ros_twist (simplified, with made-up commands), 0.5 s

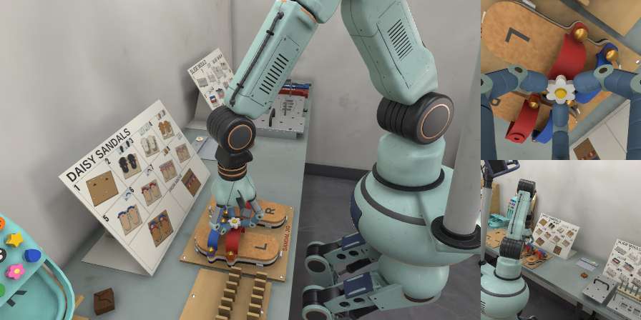R 341 245 87, 0 -2 -100, 100 1 0, 28, tips 0 -23 132, 20 11 132, -19 10 132. Base. Camera 201 724 587, 21 -81 -54, -97 -24 -1

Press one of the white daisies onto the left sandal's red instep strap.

twist: {linear: {x: 0.000, y: 0.000, z: -0.017}, angular: {x: 0.00, y: 0.00, z: 0.00}}
gripper: {position: 0.014}
thumb: {thumb_x: 0.000, thumb_y: 0.000, thumb_z: 0.000}
index: {index_x: 0.000, index_y: 0.000, index_z: 0.000}
middle: {middle_x: 0.000, middle_y: 0.000, middle_z: 0.000}
cmd_vel: {linear: {x: 0.000, y: 0.000}, angular: {z: 0.000}}
